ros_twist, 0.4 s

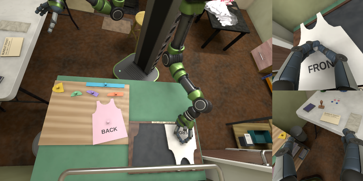R 569 -309 212, 77 -14 -62, -18 -98 0, 126, tips 0 -75 146, 12 74 147, -12 74 147. L 417 677 46, 52 61 -60, 41 -79 -46, 0, tips 0 9 144, 12 -3 145, -12 -12 147. Base. Camera 695 418 766, -37 -17 -91, -71 69 15

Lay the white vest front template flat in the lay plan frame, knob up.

right_twist: {linear: {x: 0.000, y: 0.000, z: 0.000}, angular: {x: 0.00, y: 0.00, z: 0.00}}
right_gripper: {position: 0.126}
right_thumb: {thumb_x: 0.000, thumb_y: 0.000, thumb_z: 0.000}
right_index: {index_x: 0.000, index_y: 0.000, index_z: 0.000}
right_middle: {middle_x: 0.000, middle_y: 0.000, middle_z: 0.000}
left_twist: {linear: {x: -0.008, y: -0.010, z: -0.014}, angular: {x: 0.01, y: 0.01, z: 0.00}}
left_gripper: {position: 0.000}
left_thumb: {thumb_x: 0.000, thumb_y: 0.000, thumb_z: 0.000}
left_index: {index_x: 0.000, index_y: 0.000, index_z: 0.000}
left_middle: {middle_x: 0.000, middle_y: 0.000, middle_z: 0.000}
cmd_vel: {linear: {x: 0.000, y: 0.000}, angular: {z: 0.000}}
